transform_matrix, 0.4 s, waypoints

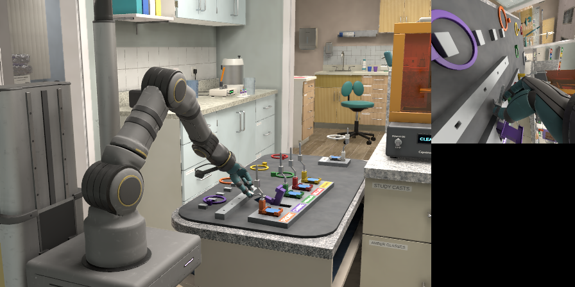R 174 522 48, 55 -5 -83, 8 100 0, 1, tips 13 29 104, 14 50 105, 6 37 54. Base. Camera 665 -797 481, -41 89 -19, 91 41 -1
matrix: -0.831 0.078 0.551 0.174 0.062 0.997 -0.047 0.522 -0.553 -0.005 -0.833 0.048; gripper: 0.001; thumb: 0.013 0.029 0.104; index: 0.014 0.050 0.105; middle: 0.006 0.037 0.054
base: 0.000 0.000 0.000

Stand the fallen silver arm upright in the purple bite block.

matrix: -0.939 0.079 0.334 0.184 0.075 0.997 -0.025 0.523 -0.335 0.002 -0.942 0.069; gripper: 0.000; thumb: 0.014 0.040 0.100; index: 0.015 0.038 0.101; middle: 0.006 0.038 0.052
